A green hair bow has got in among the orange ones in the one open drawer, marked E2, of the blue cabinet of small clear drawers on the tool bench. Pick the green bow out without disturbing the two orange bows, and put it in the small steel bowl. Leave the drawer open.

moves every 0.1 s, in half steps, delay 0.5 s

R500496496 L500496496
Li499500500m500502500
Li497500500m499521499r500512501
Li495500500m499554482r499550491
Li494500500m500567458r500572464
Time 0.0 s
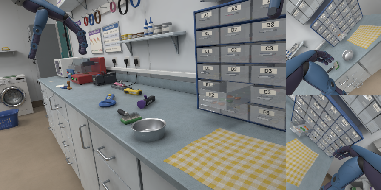C514 R559493328500600500584500554116t515473639i523611642m506611642r489611637e567484202 L441498394500600500416500445116t515527639i523389642m506389642r489389637e310499387

Li495500500m501549444r502560437
Lm502521460r502527446
hold
Lm500501494r501500492
Lt500499500i500501500
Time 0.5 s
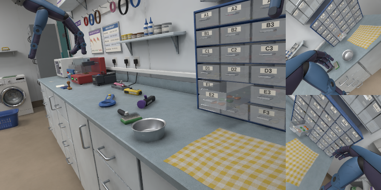C514 R559493328500600500584500554116t515473639i523611642m506611642r489611637e567484202 L441498394500600500416500445095t515527639i518389642m505445622r489441625e310499387

L510500499502500500500t500496501i500504500
L526504504502502500500t500493502i500507500
L553512508506504502500t500490502i500509500
L579518514510508503500t500489502i500510500
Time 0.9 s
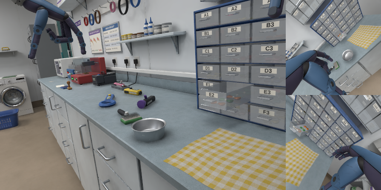C514 R559493328500600500584500554116t515473639i523611642m506611642r489611637e567484202 L441498394500600500416500445084t515527639i515389642m506466581r491468571e310499387

L598524519512510503500t500491504i500511500
L606526520514512503500t500489501i500511500
L606528520516514503500t500489500i500511500
L606528520518514503500t500490498i500510500
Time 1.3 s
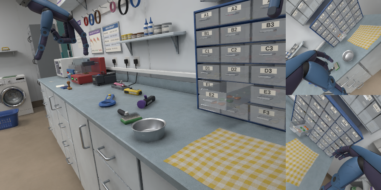C514 R558493328500600500584500554116t515473639i523611642m506611642r489611637e567484202 L446500396499600502416500446074t515521640i515396642m506466580r491469571e312492386

L604528520518514503500t500495499i500510500
L604526518520516502500i500510500
L604528518520518504500t500495499i500511500
L606528520522518504500t500495501i500511500
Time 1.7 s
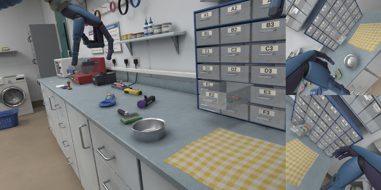C514 R559493328500600500584500554116t515473639i523611642m506611642r489611637e567484202 L471507402496599513411502455049t515504643i515413642m506466580r491469571e327472384

L606528520522518504500t500492501i500505500
L606528518522518502500t500490501i500504500
L604528518522518502500t499489501e611492512
L604528520520516504500t499498500i500505499r500500499e610520528
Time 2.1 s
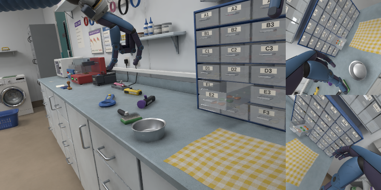C514 R559493328500600500584500554116t515473639i523611642m506611642r489611637e567484202 L490513406494597525407504465040t515500643i515424642m506466580r491469571e347458383

L604528522520516504500t499498500i500505499m501500497r500500497e607542538
L604530522520516504500t499498500i500499500m501501501r499500500e605550536
L602528522518516503500t499495500r500500501e603554532
L604526520518514503500t499498500i500499500m500501501e603562532
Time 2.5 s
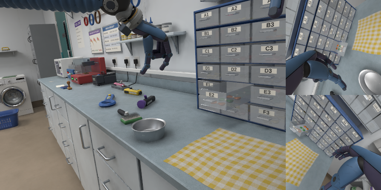C514 R559493328500600500584500554116t515473639i523611642m506611642r489611637e567484202 L512519411495591540403504478027t516491644i515431642m506465580r491469571e370452384

L602526520516512503500t499497501i500504500m500501498r500500498e603576534
L602528520514512503500t499497500i500500501m500501501r500500501e604570522
L594526523512510501500t499496501i500501500m500501500r500500499e597548505
L584520520t499495500i500502499m500501497r500499498e588528491
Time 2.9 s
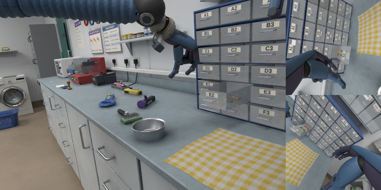C514 R559493328500600500584500554116t515473639i523611642m506611642r489611637e567484202 L537527418497584554400502490025t516488644i515432642m507465580r491469570e391460390

L561510513506502498500t499498500i500498500m500501501r500500501e569518489
L539506507r500500502
L520500502502502500500m500501501
L508496499m500501501
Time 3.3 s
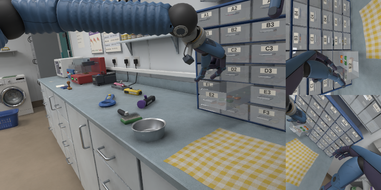C514 R559493328500600500584500554116t515473639i523611642m506611642r489611637e567484202 L558533423499579561400500498022t516486645i515434642m506464579r491468570e411472394

hold
hold
hold
hold
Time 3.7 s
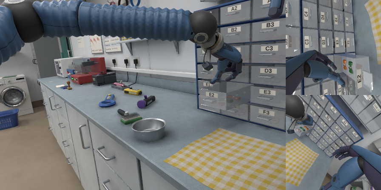C514 R559493328500600500584500554116t515473639i523611642m506611642r489611637e567484202 L566535425499578562400500499022t516486645i515432642m506464580r491468571e420474392

hold
L498492496
L498490496
L498492496
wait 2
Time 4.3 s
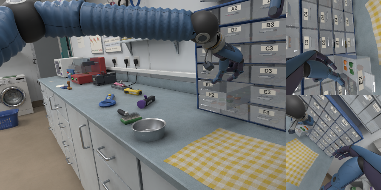C514 R559493328500600500584500554116t515473639i523611642m506611642r489611637e567484202 L566535425500578562400501499023t516486645i515432642m506464580r491468571e421474392

L502504500498502500500
L504516504496504500500
L509532509494510500500
L511544513494516498500
L511546515494512498500
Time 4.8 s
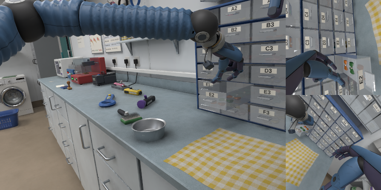C514 R558493328500600500584500554116t515473639i523611642m506611642r489611637e567484202 L566535425500578562400501499023t516486645i515432642m506464580r491468571e420474392

L509540515
L509526509
L504514506
L504506502
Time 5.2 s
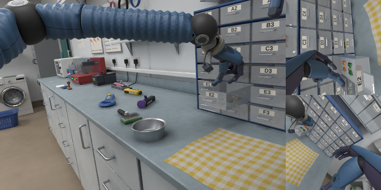C514 R559493328500600500584500554116t515473639i523611642m506611642r489611637e567484202 L568540426503580560400500504023t516486645i515432642m506464580r491468571e421479394

hold
hold
hold
L500502502
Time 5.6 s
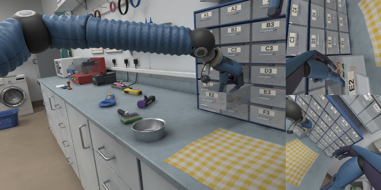C514 R558492328500600500584500554116t515473639i523611642m506611642r489611637e567484202 L570548429506581558400501508023t516486645i515432642m506464580r491469570e422482395

L500512506r500499502
L499518508
L498516506
L498510502
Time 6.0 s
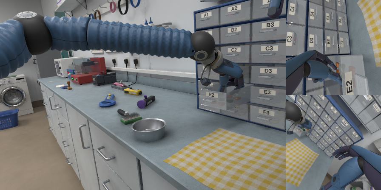C514 R558493328500600500584500554116t515473639i523611642m506611642r489611637e567484202 L570549429506581558400502508023t516486645i515432642m506464580r491469570e422483396

L498504498
L500500496r500501499
Li500502500e512516503
L500498496t499496500i500505500
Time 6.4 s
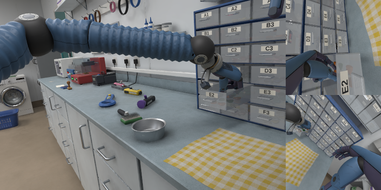C514 R559493328500600500584500554116t515473639i523611642m506611642r489611637e567484202 L570553431506581558400501508023t516486645i515432642m506464580r491468571e423484396

Li500505500
Li500505500
Lt499496500i500505500
Li500505500
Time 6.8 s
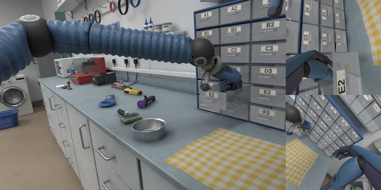C514 R558492328500600500584500554116t515473639i523611642m506611642r489611637e567484202 L570554432506582558400501508022t516486645i515433642m506464580r491469571e423485397

Lt500495500i500506500
Lt500499500i500502499
Lt500495501i501505498m501502500r500500499
Lt500490501i501509496m501501497r500500496
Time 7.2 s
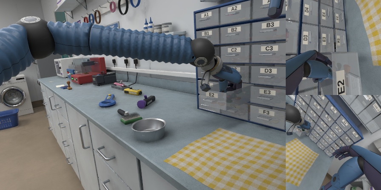C514 R559493328500600500584500554116t515473639i523611642m506611642r489611637e567484202 L570554431505581558400501508019t515485644i515438643m506464580r491469571e423486397

Lt499491501i500507498m500500496
Lt499490501m500500496r500500496
Lt499492500i500505498m500500496r500499496
Lt500496500i501503499m500500496
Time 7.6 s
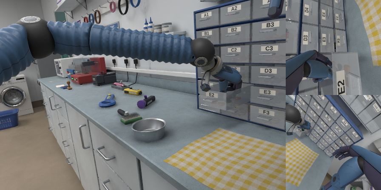C514 R559493328500600500584500554116t515473639i523611642m506611642r489611637e567484202 L570554431505581558400501508017t516485645i516441642m506464579r491469570e423486397

Lr500499497
Lm500500496r500498498
hold
hold
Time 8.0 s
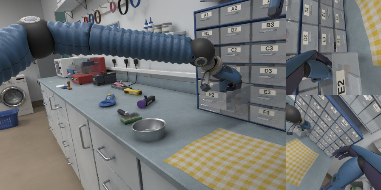C514 R558493328500600500584500554116t515473639i523611642m506611642r489611637e567484202 L570554431505581558400501508016t515484645i515442642m506463577r491468564e423486397

L498490496m501501498
L497482492
L497470484
L494460478
L486446475
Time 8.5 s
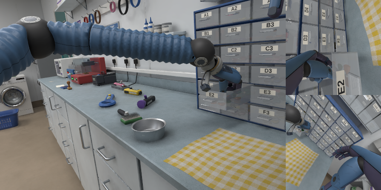C514 R558493328500600500584500554116t515473639i523611642m506611642r489611637e567484202 L570554431505581558400501508017t515484644i516441642m506463574r491466562e423486397

L478436474
L464426473
L448426474
L428440479498500500500e437488511
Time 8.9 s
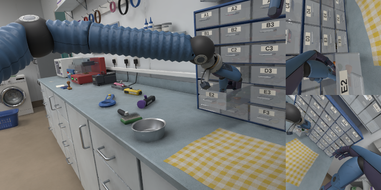C514 R559493328500600500584500554116t515473639i523611642m506611642r489611637e567484202 L569549429505581558400501508017t516484645i516441642m507463574r491466562e422483396

L414460480
L405482485496500500500t499495501i500504499m500501497
L403494485494500498500t499493500i500505498r500500499
L401510488494500498500i500506498m500500496r500499498
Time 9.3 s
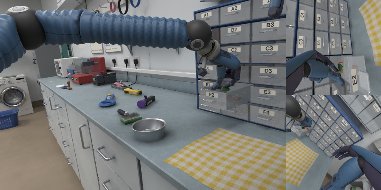C514 R559493328500600500584500554116t515473639i523611642m506611642r489611637e567484202 L564537425506581558400501508017t516484645i516441642m507463574r491466562e413476395

L401518488494500500500t500492500i501508497r500499497e411536523
L403526489494500500500t500491501i501509497m501500496
L407530489494500498500t499491501m501500496r500499498
L409534489494500498500t499489501i501510497
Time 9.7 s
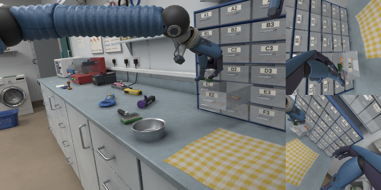C514 R558493328500600500584500554116t515473639i523611642m506611642r489611637e567484202 L543531421507583556400502508016t516483645i515441642m506464573r491466561e394476399

L411540489494500500500t499492500i501509497
L417546488494500500500t499491500i501510497m500500497
L425552490t499495500i500507498e433560509
L439550493498500500500t499496500i500504499m500501498r500501501
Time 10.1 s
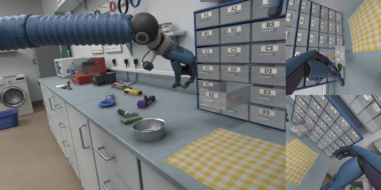C514 R558493328500600500584500554116t515473639i523611642m506611642r489611637e567484202 L525536420508584553400504508015t516483645i515441642m507463570r491465559e373483403

L453544494498500500500m500502500r500501503
L469530492m500502501r500501503
L482518495r500501503
L494508496
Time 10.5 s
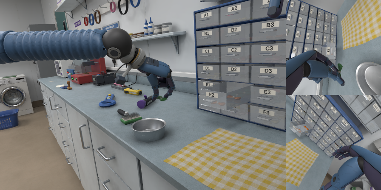C514 R558493328500600500584500554116t515473639i523611642m506611642r489611637e567484202 L505547418509586550400505508016t516483644i515441642m506463569r491464558e355494405

L498500498
hold
Lm501501501
hold
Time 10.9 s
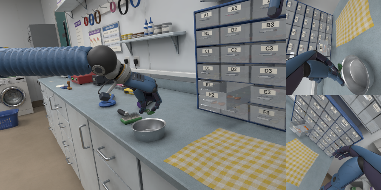C514 R558493328500600500584500554116t515473639i523611642m506611642r489611637e567484202 L498555417509587549400505508016t516483644i515441642m506464570r491465561e348501405

L500500496
L500508496
L498522496
L498536498
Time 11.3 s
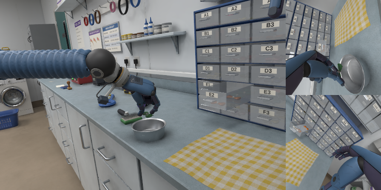C514 R558493328500600500584500554116t515473639i523611642m506611642r489611637e567484202 L498556417509587549400505508016t516483644i515441642m506464570r491466562e348501405

L498544498
L500544498
L500538496
L500530496e508514505
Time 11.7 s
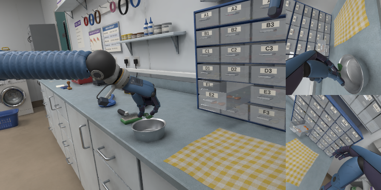C514 R559493328500600500584500554116t515473639i523611642m506611642r489611637e567484202 L498560417508587549400505508016t516483644i515441642m507464570r491466562e348502405

L498520496t498496500m500501501e506516506
L498512496
L500504498
hold
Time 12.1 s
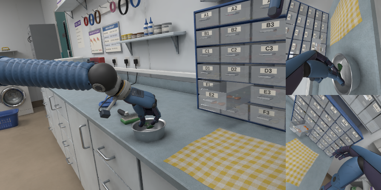C514 R559493328500600500584500554116t515473639i523611642m506611642r489611637e567484202 L498569417508587549400505508016t516483644i515441642m507464570r491466562e349504406

hold
hold
hold
Lt498497500i501504499
